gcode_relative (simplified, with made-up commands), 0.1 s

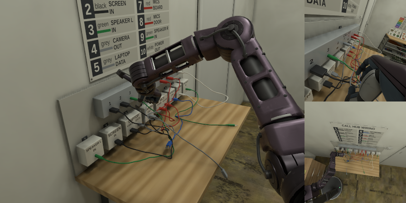R 385 -588 1083, 32 -25 -91, -55 -84 4, 17, tips 14 19 90, 14 60 91, 5 37 62, -8 34 56, -18 33 50. Base. Camera 309 173 1422, 5 -92 -40, -100 -4 -5

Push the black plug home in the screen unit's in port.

G91 G1 X1.9 Y9.9 Z-0.4 A0.3 B0.0 C0.3 S9.8
